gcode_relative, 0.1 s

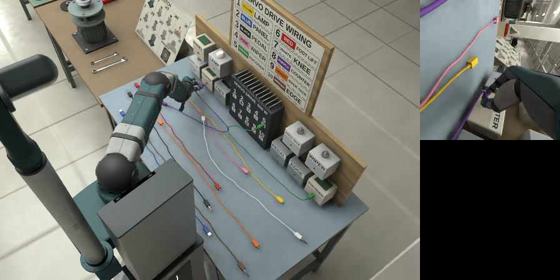R 457 -655 857, -14 -80 -59, 98 -17 1, 3, tips 15 34 124, 16 59 126, 7 45 63. Base. Camera -527 183 2158, 44 -40 -80, -68 -73 0

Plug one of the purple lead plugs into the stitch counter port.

G91 G1 X-0.5 Y-3.0 Z-0.2 A-0.1 B0.1 C-0.2 S0.0
